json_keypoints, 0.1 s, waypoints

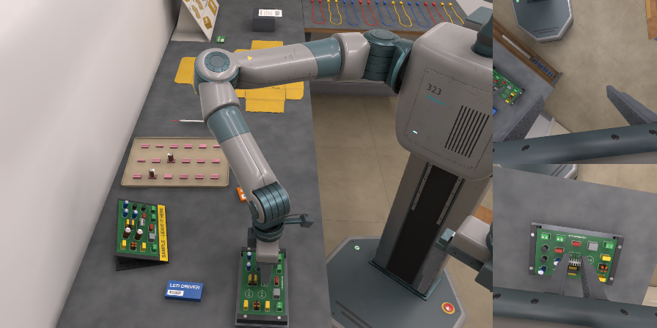R 575 -166 68, -1 0 -100, 76 65 0, 23. L 559 227 362, 0 0 -100, 0 100 0, 128. Base. Camera 1044 204 992, -53 -50 -68, -69 73 1
{"right": {"points": [575.7, -166.0, 188.1, 558.4, -179.7, 68.2, 591.3, -151.7, 68.0]}, "left": {"points": [559.1, 226.7, 481.8, 558.8, 300.7, 361.8, 558.8, 152.7, 361.8]}, "base": [0.0, 0.0, 0.000]}

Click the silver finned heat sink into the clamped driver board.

{"right": {"points": [575.4, -166.2, 182.1, 567.2, -172.2, 62.1, 582.5, -159.2, 62.1]}, "left": {"points": [559.2, 226.9, 481.8, 559.0, 300.9, 361.8, 559.0, 152.9, 361.8]}, "base": [0.6, 0.6, 0.001]}
